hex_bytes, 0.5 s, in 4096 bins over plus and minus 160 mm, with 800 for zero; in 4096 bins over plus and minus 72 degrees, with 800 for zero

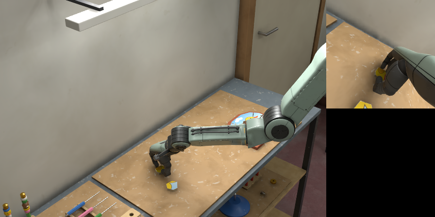R -39 1208 1418, 0 100 0, -51 0 86, 18, tips 22 29 129, 23 80 130, 8 52 88, -14 49 78. Base. Camera 1227, -1 54 84, 100 2 0

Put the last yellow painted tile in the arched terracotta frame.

8007FE76A800800800FB080082C7FC80A7D67F88008017C680080E7CB800800800
